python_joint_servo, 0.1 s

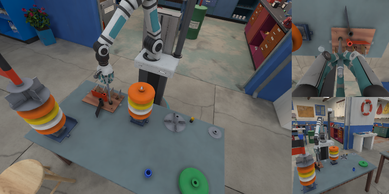R joints 29 10 125 0 45 113, 419 -198 256, -1 0 -100, -79 -61 1, 11, tips 0 -13 146, 12 -4 146, 8 11 146, -8 11 146, -13 -4 146. Torso joints 602. Base. Camera 1009 274 913, -65 -19 -74, -37 93 8
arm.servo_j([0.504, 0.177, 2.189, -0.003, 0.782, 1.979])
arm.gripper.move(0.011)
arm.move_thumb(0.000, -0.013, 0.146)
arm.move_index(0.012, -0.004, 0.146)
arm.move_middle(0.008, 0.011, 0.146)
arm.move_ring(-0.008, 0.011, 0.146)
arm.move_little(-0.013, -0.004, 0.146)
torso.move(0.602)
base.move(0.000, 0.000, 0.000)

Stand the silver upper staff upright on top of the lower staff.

arm.servo_j([0.502, 0.174, 2.186, -0.003, 0.789, 1.980])
arm.gripper.move(0.027)
arm.move_thumb(0.000, 0.015, 0.124)
arm.move_index(-0.022, 0.008, 0.114)
arm.move_middle(-0.014, -0.019, 0.112)
arm.move_ring(0.014, -0.020, 0.112)
arm.move_little(0.023, 0.007, 0.113)
